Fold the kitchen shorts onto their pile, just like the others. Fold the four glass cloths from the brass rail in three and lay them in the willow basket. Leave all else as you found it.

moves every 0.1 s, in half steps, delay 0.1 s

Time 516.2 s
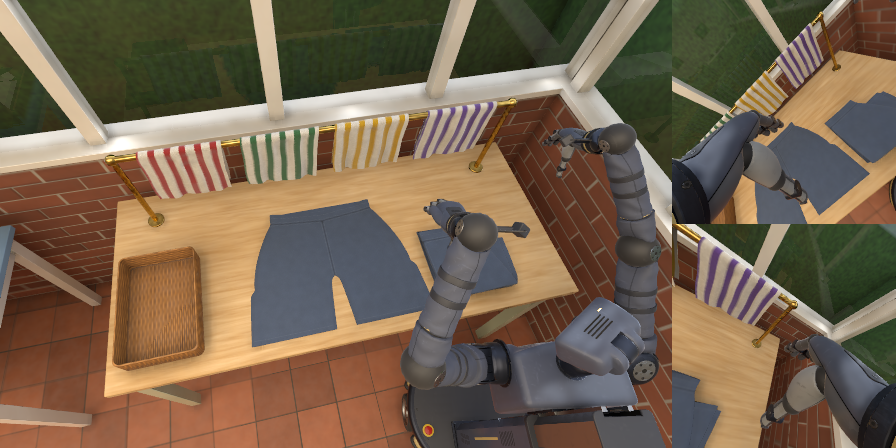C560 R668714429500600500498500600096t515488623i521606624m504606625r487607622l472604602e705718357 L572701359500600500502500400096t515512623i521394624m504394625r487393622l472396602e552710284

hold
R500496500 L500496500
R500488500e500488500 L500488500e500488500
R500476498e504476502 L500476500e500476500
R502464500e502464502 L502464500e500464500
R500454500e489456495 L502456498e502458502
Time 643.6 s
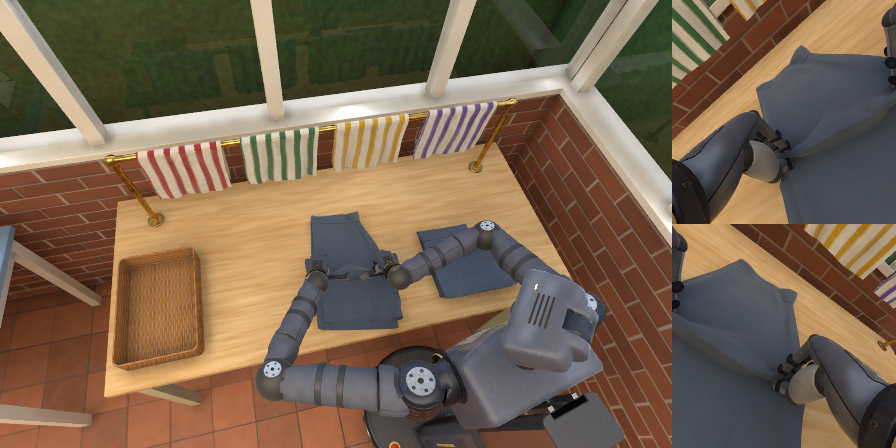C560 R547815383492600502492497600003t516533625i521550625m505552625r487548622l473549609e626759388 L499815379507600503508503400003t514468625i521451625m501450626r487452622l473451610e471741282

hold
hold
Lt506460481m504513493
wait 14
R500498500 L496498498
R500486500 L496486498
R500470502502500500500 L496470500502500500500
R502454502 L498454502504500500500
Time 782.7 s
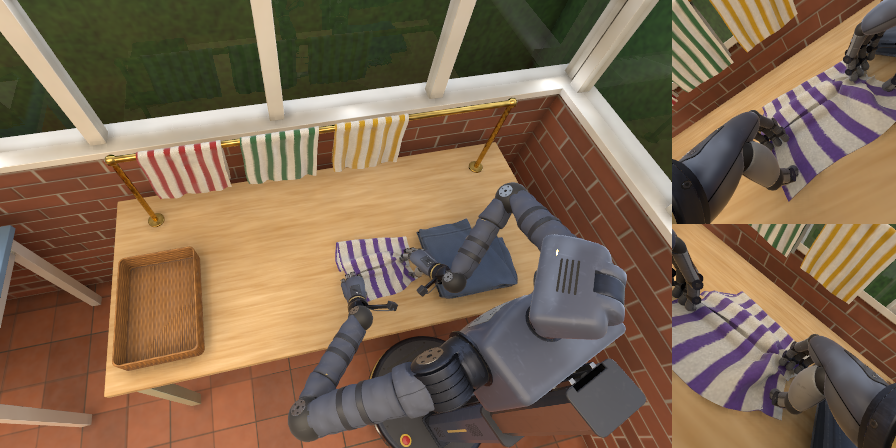C560 R575814384478596517453474584037t515522624i521574625m504574625r487575622l473577609e644741410 L530815363510597523518521404038t515479624i521426626m504426625r487425621l472424609e490752261

R509504461500492500500e493518491
R509504459500494500500t499496501e487516490 L493504495t500503501
R507502461500494500500t499494501 L493504493
R505502461500494500500 L493504489
R504504463500494500500t500493501e496528486 L494504487t498505500
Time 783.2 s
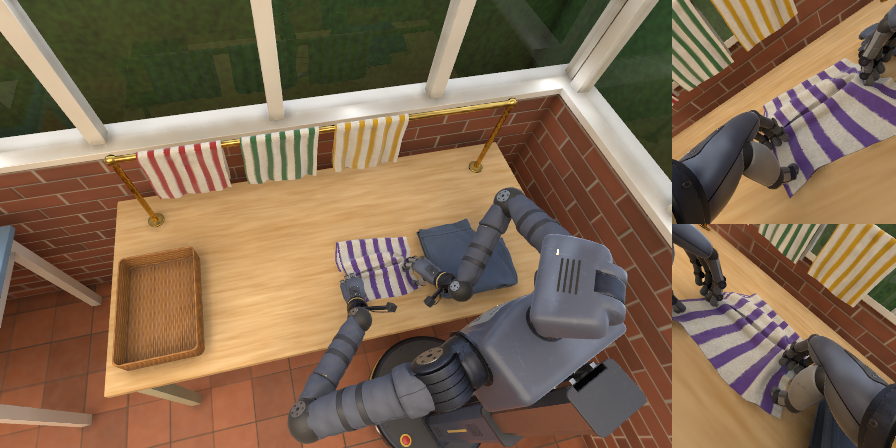C560 R577814374477596516448474581037t515522624i521574625m504574625r487575622l473577609e642745408 L529815362510597523518521404037t517478624i521426626m504426625r487425621l472424609e490750260

R502504464e504536485 L494504483
R504504463500496498500t500492501e500532486 L494504481t498506500
R504504463500494500500e490524485 L494504481t498506501
R502504464t500492501e484520486 L496504480t498506501
R502504464t500492501e480520482 L495504478t497506501
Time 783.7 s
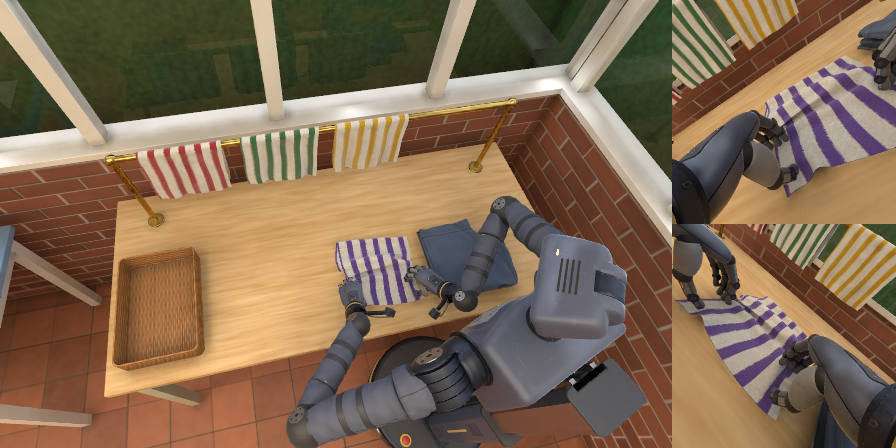C560 R577814364476596515445474579038t515521624i521574625m504574625r487575622l473577609e641751404 L528815358510597523518521404038t516479624i521426626m504426625r487425621l472424609e490748256

R504504463t500491501e481524480 L495504476t497507501
R503506461e491534477 L495504474
R501506462e503542473 L497506472
R502506466e505540473 L497506474t498507500
R503506471e503534475 L497506476
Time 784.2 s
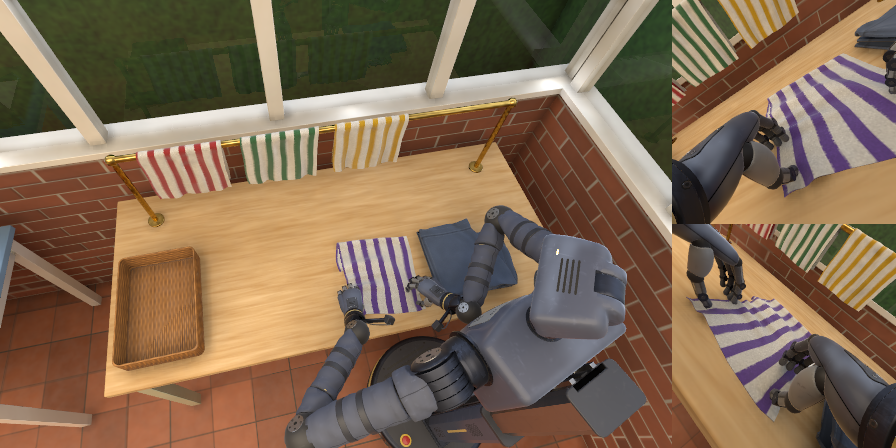C560 R578814356476596514445474579039t515520625i521574625m504574625r487575622l473577609e640760399 L527814352510597523518521404039t514480625i521426626m504426625r487425621l472424609e490744251

R501506478t501491500e506528481 L498506480t499507500
R500506484e506522483 L498506486
R501506490e505514489 L499506492
R502506496e502506496
Re500502498
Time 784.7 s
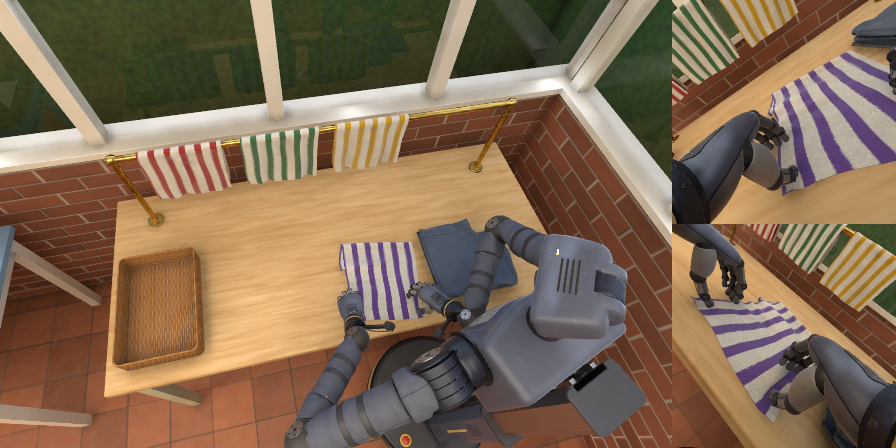C560 R578814352476596514445474579041t515518624i521574625m504574625r487575622l473577609e641764396 L527814349510597523518521404040t514481624i521426626m504426625r487425621l472424609e490742249

Lt500507501
R500504500500500498500t500488501i500505500m500505500r500505500l500505500 L498504498t500511501i500495500m500496501r500495500l501495500
R500496500498498496500t500484500i500508500m500508500r500508500l500506500 L498496500t500516500i500492500m500492500r500492500
R498486502495498495500t500483500l500506500 L498486502t500517500l501495500
R497476508491500493500t500488499l500504500 L499476506498500500500t500513499l500496500
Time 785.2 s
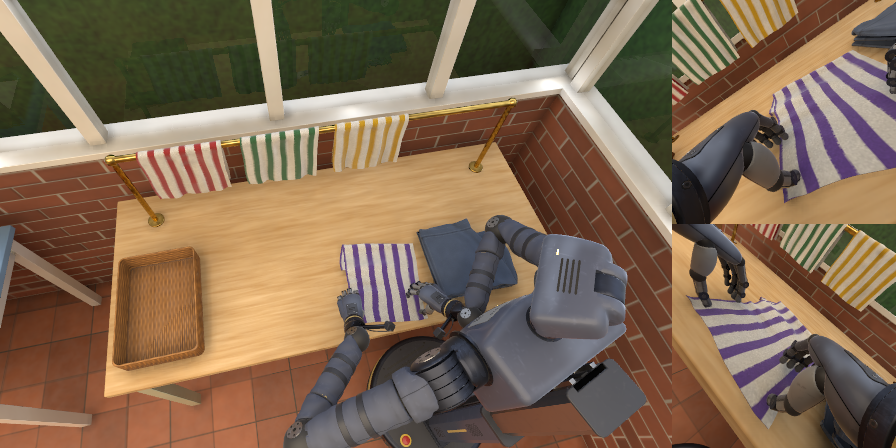C560 R578812352479597511443478579064t515503624i521582625m504582626r487582622l472583609e641763396 L527813349510597523518520404062t514496625i521419626m504418625r487418621l473418609e489741249

R498470514489502491500t500501500 L498470514496502500500t501500500l500496500
R497476527489504491500t500508500 L499476528488508503500t501493500
R499484538489506489500t499509500 L501482540483512506500t500491500l500499500
R500490548489508489500e523470527 L504488548481514506500t500494500
R498494553489510491500e523470525 L504492550480514504500
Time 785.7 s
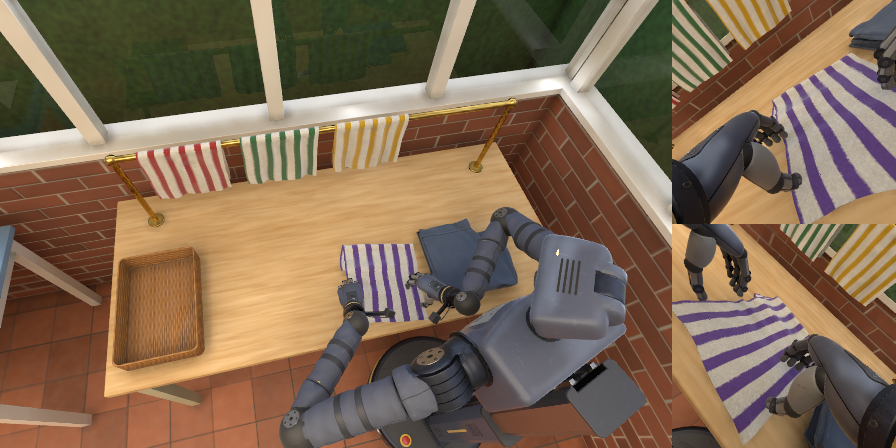C560 R578808361488599502446492584057t515510624i521582625m504582625r487583622l472585609e646757402 L527808357508599509509508401057t515490624i521418626m504418625r487417621l473415609e486742259

R500500550493516493500e520480516 L504496546486510504500
R500502546497520494500t500501500 L501498542
R501504540500524498500 L498502536
R500504536500526498500 L496504533500500500500
R501504526500526498500 L497506529
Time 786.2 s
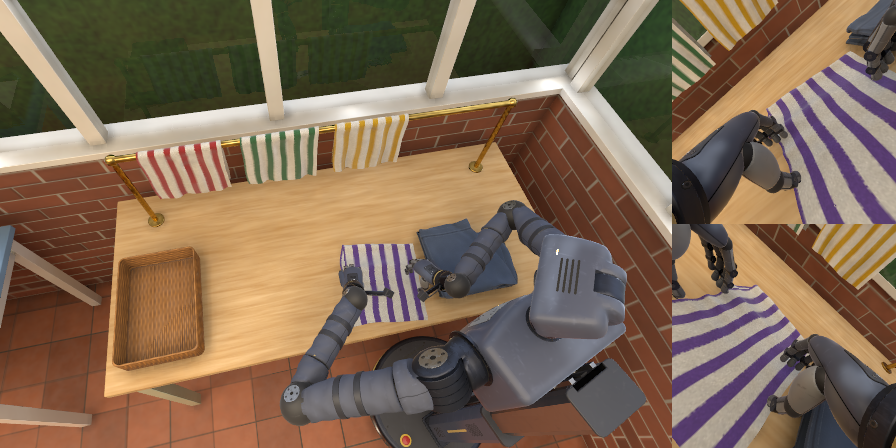C560 R578808372492600501464496593056t515511624i521582625m504582625r487583622l472585609e650755404 L527808368507600504505504400056t515489624i521418626m504418625r487417621l473415609e486746271

R502504516500524498500 L501506524
R503504510500522500500 L500504518
R503504506500520500500e489510491 L501502512
R502502502502516500500 L501502508
R502500500502510500500 L500502504
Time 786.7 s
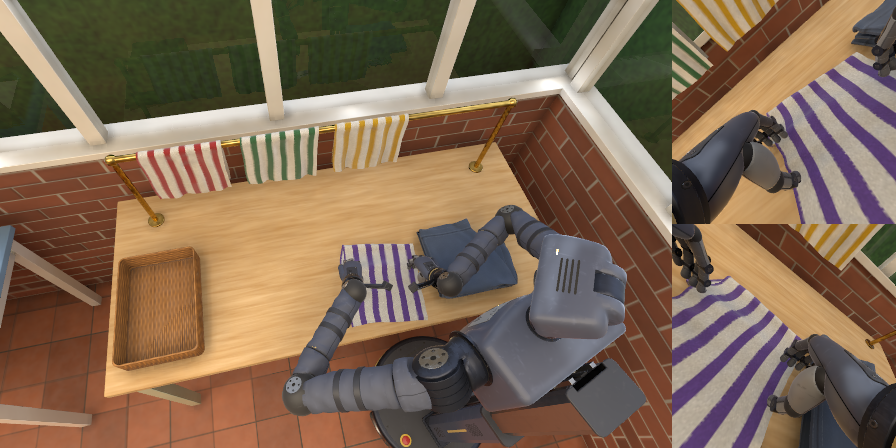C560 R579809374492600503482496598056t515511624i521582625m504582625r487583622l472585609e647758402 L527809371507600504506504400056t515489624i521418626m504418625r487417621l473415609e487748275

R502502500500506500500 L500502502
hold
R500500500
hold
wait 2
R500502500 L500502500
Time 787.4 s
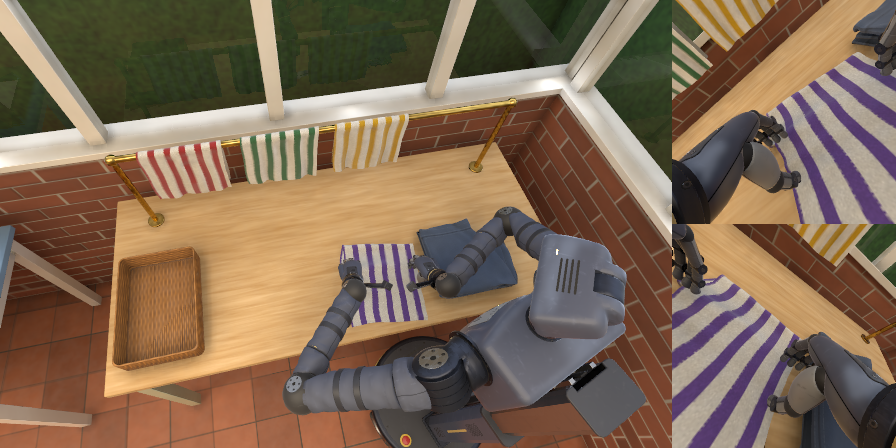C560 R579809374493600502483496599056t515511624i521582625m504582625r487583622l472585609e647759401 L527809372507600504506504400056t515489624i521418626m504418625r487417621l473415609e487749275

R500506500 L500506500
R500512500 L500510500
R500514500 L500514500
R502518500 L500518500
R502520500 L500520500
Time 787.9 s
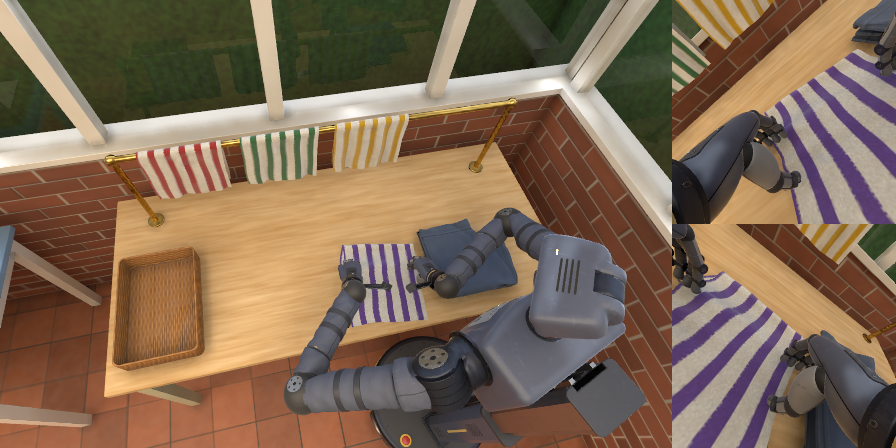C560 R579813374493600502483496598056t515511624i521582625m504582625r487583622l472585609e648760400 L527813372507600504506504400056t515489624i521418626m504418625r487417621l473415609e488750275

R500518500 L500518500
R500514500 L500516500
R500512500 L500512498
R500508500 L500508498
R500504500 L500504500
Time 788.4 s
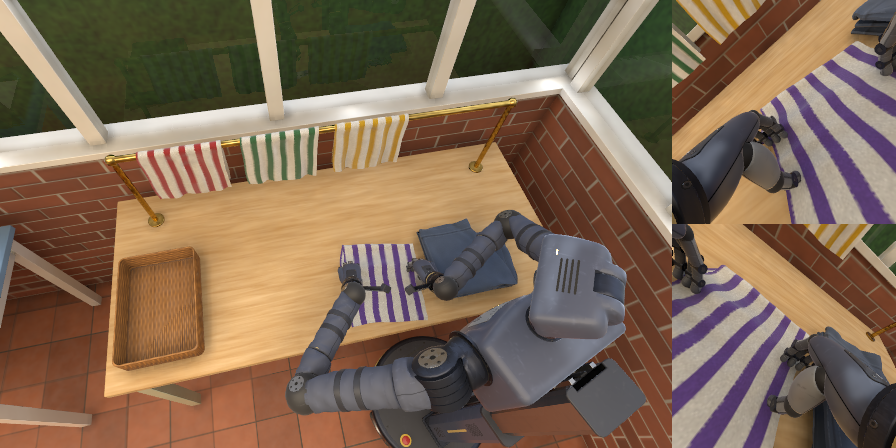C560 R579816374492600502483496598056t515511624i521582625m504582625r487583622l472585609e648761399 L527816372507600504506504400056t515489624i521418626m504418625r487417621l473415609e488751275

hold
hold
R500504502t500505500i500495500m500495500r500495500l500496500 L500504502t500495500i500504500m500505500r500505500l500505500
R500504504 L500504502498500500500
R499504506500500500500i500495500m500495500r500495500l500496500 L500504504i500505500m500505500r500505500l500505500
R499504508t500505500i500495500m500495500r500495500l500496500 L499504508t500495500i500505500m500505500r500505500l500505500
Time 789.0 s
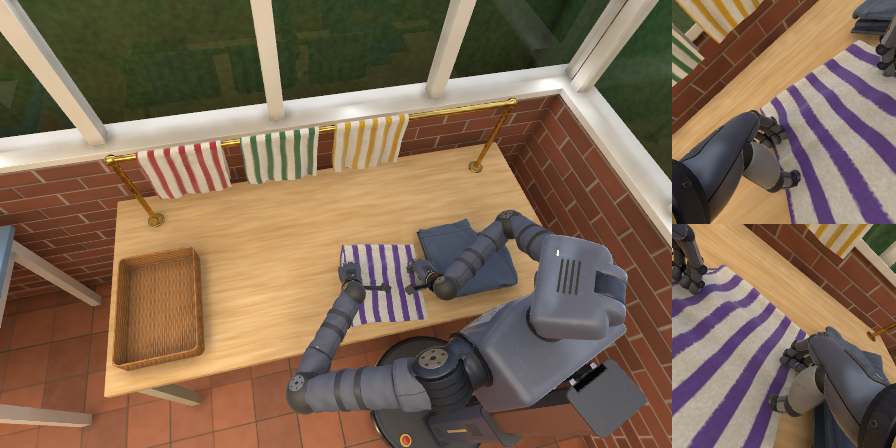C560 R579816375492600502483497599048t515514624i521577625m504577625r487577622l472580609e649761400 L527816372507600503506503400049t515486624i521422626m504423625r487423621l473421609e488752276

R499504508i500495500m500495500r500495500l500496500 L499504508502500500500i500506500m500505500r500505500l500505500
R499504508t500504500i500495500m500495500r500495500l500496500 L499504508t500495500i500506500m500505500r500505500l500505500
R499504508502500500500t500504500i500495500m500495500r500495500l500496500e498494504 L499504506t500495500i500506500m500505500r500505500l500505500
R499504508t500504500i500495500m500495500r500495500l500496500e497494504 L499504506i500506500m500505500r500505500l500505500
R499504508t500505500i500495500m500495500r500495500l500496500 L499504508502500500500t500495500i500507500m500505500r500505500l500505500
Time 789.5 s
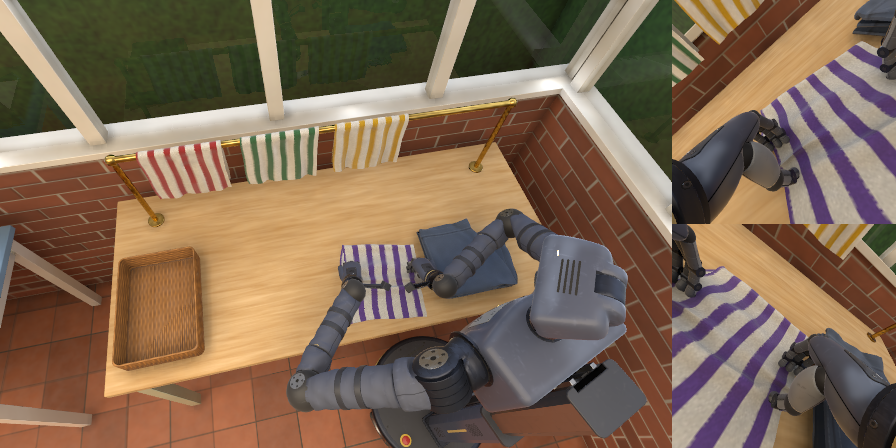C560 R578816376492600502483496598039t515517624i521570625m504571625r487570622l472574609e649760400 L527816374507600504506503400037t515483624i521431626m504430625r487430621l472428609e489752277

R501504508502500500500t500505500i500495500m500495500r500495500l500496500 L497504508t500495500i500507500m500505500r500505500l500505500
R501504510t500505500i500495500m500495500r500495500l500495500 L497504508502500502500t500494500i500507500m500505500r500505500l500505500
R499504510t500505500i500495500m500495500r500495500l500495500 L499504508t500494500i500507499m500505500r500505500l500505500
R499504508504500500500t500505500i500495500m500495500r500495500l500495500 L501504508502500500500t500494500i500507499m500505500r500505500l500505500
R499504508t500505500i500495500m500495500r500495500l500494500 L499504506504500500500t500494500i500506500m500505500r500505500l500505500
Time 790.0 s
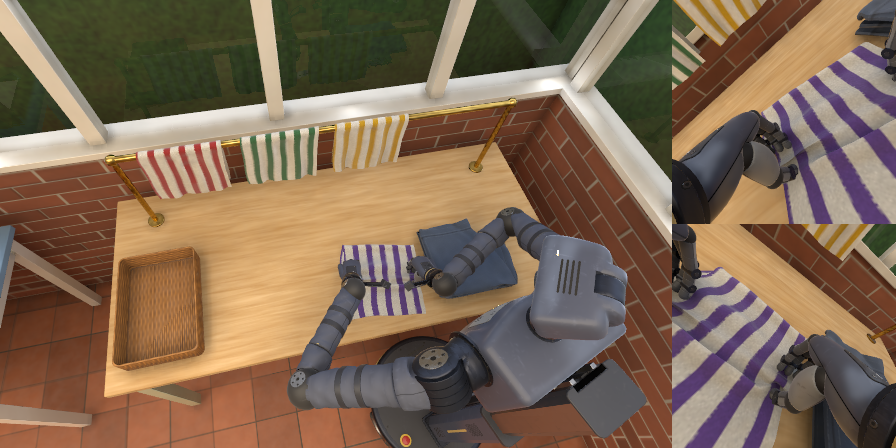C560 R578816378492600504483495598025t515522624i521562626m504562625r487562622l472567609e649759401 L527816376507600505506505400021t515477625i521443625m504439625r487438621l472437609e489753278

R499504508504500500500t500505500i500494500m500495500r500495500l500494500 L499504506t501493500m500505500r500505500l500505500
R499506510t500506500i500494500m500495500r500495500l500494500 L499506506504500500500t500493500i500505500m500505500r500505500l500505500
R499506510504500500500t500506500i500494500m500495500r500495500l500494500 L499506508504500500500t500493500i500506500m500505500r500505500l500505500
R501506510506502501500t500506500i500494500m500495500r500494500l500494500 L499506508504500502500t500493500i500506499m500505500r500505500l500505500
R501506508506502501500t499506500i500494500m500495500r500494500l501494500 L497506508504500502500t500493500i500506499m500505500r500505500l500505500
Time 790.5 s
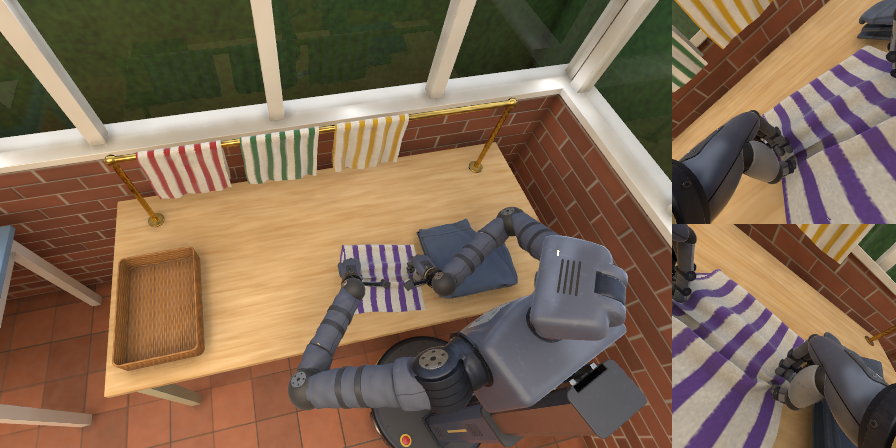C560 R578815380491599507484492598011t516528625i521553626m504555626r487554622l472557610e649759401 L527815377506599509505508401004t515468625i521450625m504446625r487446622l472444609e490754278

R499506508506500499500t499506500i500493499m500495500r500494500l501494500 L497506506504500500500t500493500m500505500r500505500l500505500
R499506508t499506500m500494500r500494500l500494500 L498506504504498500500t500493499m500505500r500505500l501506500
Rt500507500m500494500l500495500 L498506504t500496499i500501500m500501500r500505500
Rt500510497i499495498m500496498 Lt501483495i499509497m500504498e498498504
R500508504t502525492i498488495m501492496 Lt503470488i498516493m501507496
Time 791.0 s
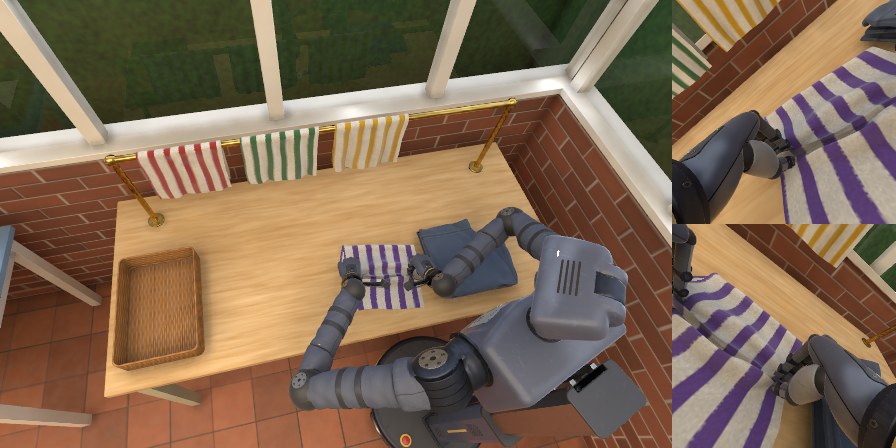C560 R578815381491599509483490598002t516532625i521548625m504550627r487547622l472550610e649759401 L527815378507599511506511401000t515465625i521450625m504450626r487453622l473451609e490754278

Rt503535484i498482491m501490493 Lt505462481i498521490m501510494
Rt504537482i498480490m501490494 Lt505461481i497521490
Lm501510495
Rm502492496 Lt505462481
Rr501496498
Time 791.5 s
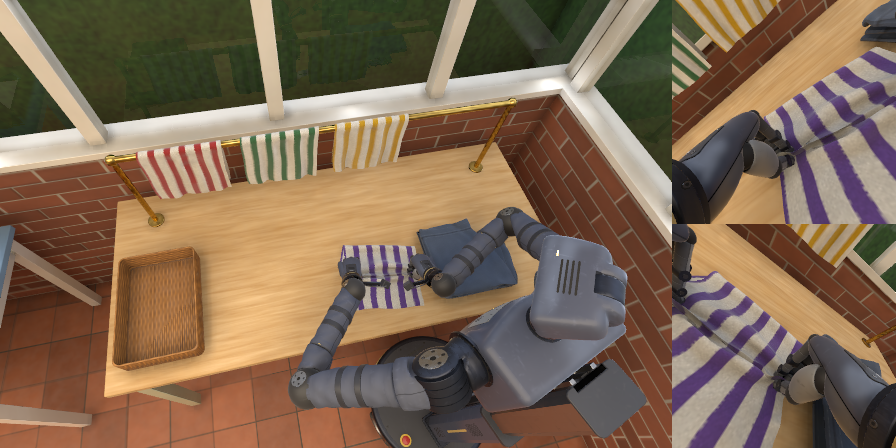C560 R578816381491599509483490598000t516536624i522548625m504547624r487546622l472549610e649759401 L527815378507599511506511401000t515464625i521450625m504451625r487453622l473451609e489754278

R500504502t504535483m502491496
Rr501497498
hold
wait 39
R500498502500502500500 L498500500500502500500
R500490504500504502500 L498492502
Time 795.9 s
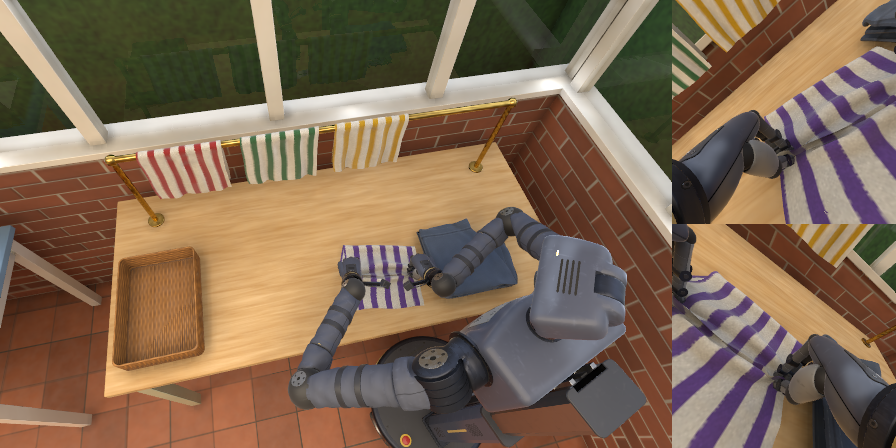C560 R578815381491599509484490598000t516536624i522548625m505547625r488543620l472549610e649759401 L527815378507599511506511401000t515463625i521449626m505451625r487453622l473451609e489753278

R500480504502508502500 L496480502502502498500
R500470502502510502500e490492503 L496470502
R500464502502508502500 L498462500504502498500
R499460506504506502500 L498458502
R499458508504502502500 L497458504504498500500
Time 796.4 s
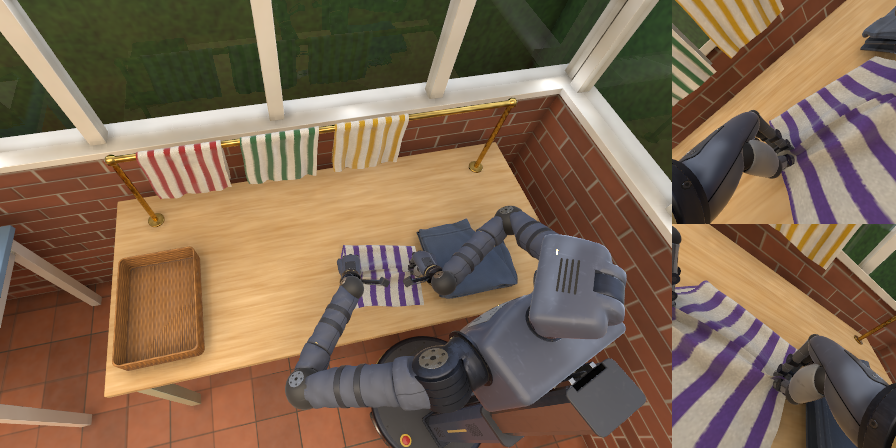C560 R578807382490599512491487599000t516536624i522548625m505547625r488543620l472549610e647757402 L526807379509599513505513401000t515463625i521449626m505451625r487453622l473451609e487750277

R499458510504498502500 L497458504504498500500
R499458510504498502500 L497460504504496498500
R497460510504498502500e498476516 L497460504504496498500
R497464510502498502500 L497464504
R497470510502498502500 L497468504502498500500
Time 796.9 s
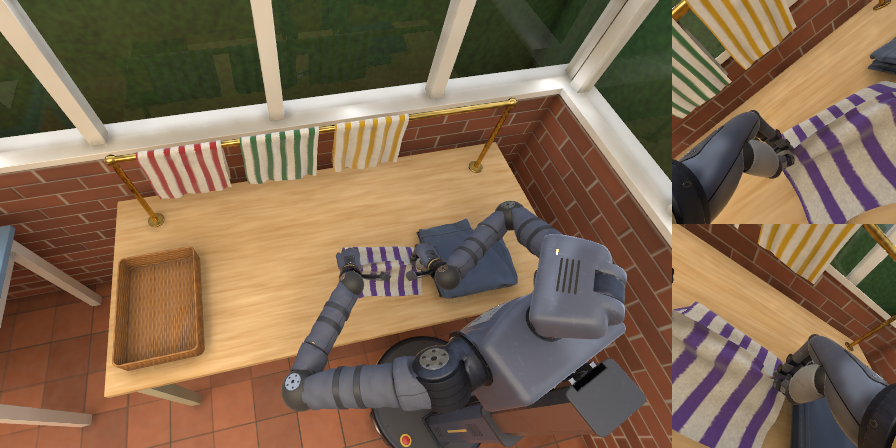C560 R577797385488598515489484598000t516536624i522548625m505547625r489543620l472549610e647752405 L525797380509598516507516402000t515463625i521449626m505451625r487453622l473451609e486746277

R497476508502498502500 L498476504502498500500
R499484506 L498484504502498500500
R500492502 L500492502
hold
hold
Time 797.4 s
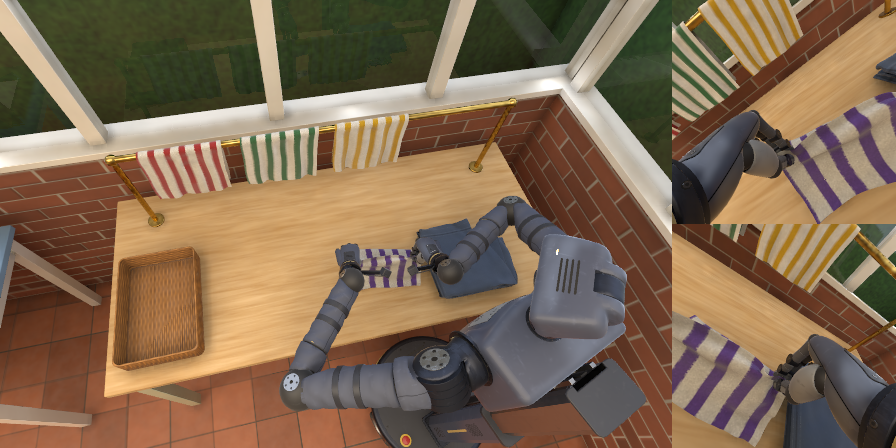C560 R577793387488598516489483598000t516536624i522548625m505547625r489543620l472549610e647751406 L525793381509598518509517402000t515463625i521449626m505451626r487453622l473451609e485745277

hold
hold
hold
hold
hold
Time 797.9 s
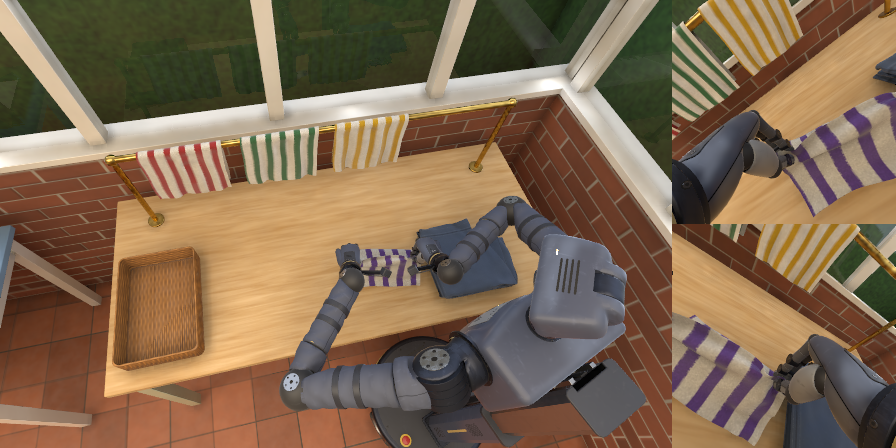C560 R577793387487598516489483598000t516536624i522548625m505547625r489543620l472549610e647751406 L525793381509598518509517402000t515463625i521449626m505451625r487453622l473451609e485745277

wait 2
R499492508502498500500 L497492504502498500500
R496482517502496502500 L493482511
R493472525502494502500 L490472517502496500500
R490464533502492504500 L489464524504492500500
R487456542504490503500e519458522 L485454528506492497500
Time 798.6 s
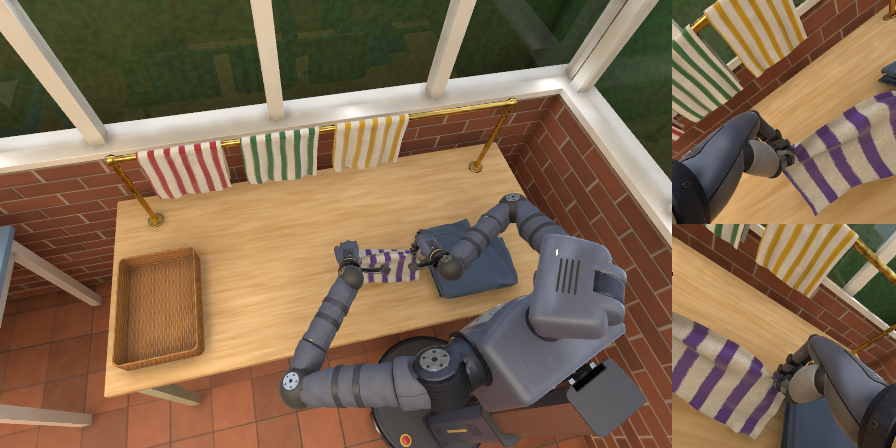C560 R575789391486598517485481597000t516536624i522548625m505547625r489543620l472549610e649746409 L523789384509598519511518402000t515463625i521449626m505451625r487453622l473451609e485744279

R485450544504490503500e521456522 L483450528506492497500
R485446544504490503500e522456519 L483446526506490499500
R485446544504490503500e522460515 L487446522506490499500
R485444542507488505500e524458515 L490444517506488499500
R487442540507486505500 L492442513508488501500
